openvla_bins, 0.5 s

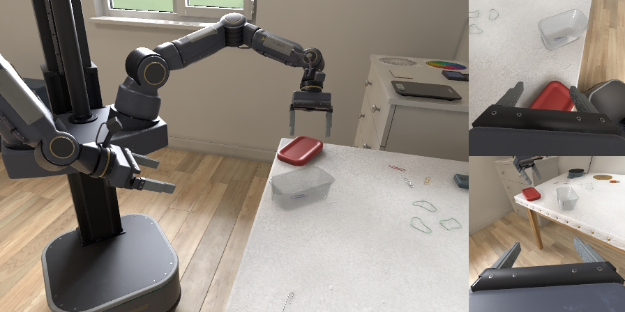R -170 45 802, 77 24 59, 47 43 -77, 110. L 228 -71 1044, -6 99 -14, -100 -6 4, 95. Camera 1273, 3 -88 -47

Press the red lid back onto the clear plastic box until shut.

128 128 128 128 128 128 255 134 114 156 126 188 161 241
